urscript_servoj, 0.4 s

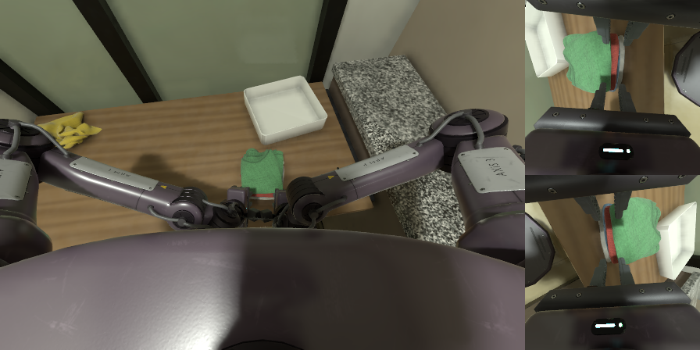R joints 68 27 -117 126 -55 -73 85, 327 -43 106, 58 14 -80, 81 -6 58, 22. L joints 68 39 -125 129 -8 -68 32, 333 44 106, 55 -22 -80, -82 5 -58, 22. Torso joints 813. Base. Head 0 64. Camera 117 0 722, 43 0 -90, 0 -100 0
servoj([1.1894, 0.4748, -2.0445, 2.1906, -0.9644, -1.2762, 1.4749]) # right
rq_move(205) # right
servoj([1.1909, 0.6871, -2.1796, 2.2453, -0.1340, -1.1875, 0.5539]) # left
rq_move(203) # left
set_torso([0.813])
set_base([0.000, 0.000, 0.0000])
set_head([0.0015, 1.1179])

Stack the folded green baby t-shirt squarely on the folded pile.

servoj([0.9948, 0.5377, -1.6990, 2.2263, -1.3725, -1.1845, 1.5917]) # right
servoj([0.7969, 0.7889, -1.5473, 2.2878, -0.8267, -1.1510, 0.7682]) # left
set_torso([0.812])
set_base([0.000, 0.000, -0.0002])
